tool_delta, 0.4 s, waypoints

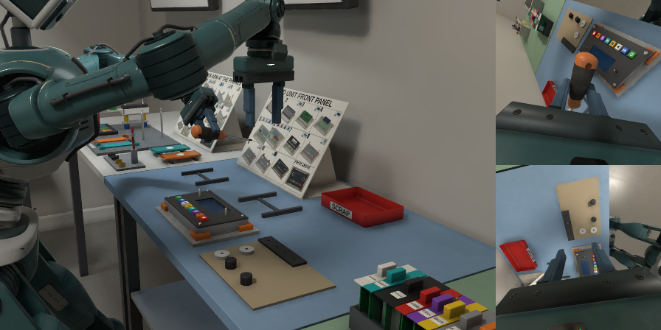R 30 200 1031, 0 100 -1, -86 0 -51, 50. L -99 308 1388, 39 63 -68, -56 74 37, 32. Base. Camera 507, 0 27 96, 100 0 0

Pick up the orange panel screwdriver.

R403500470500500500500 L551458524529521427468 B500500500
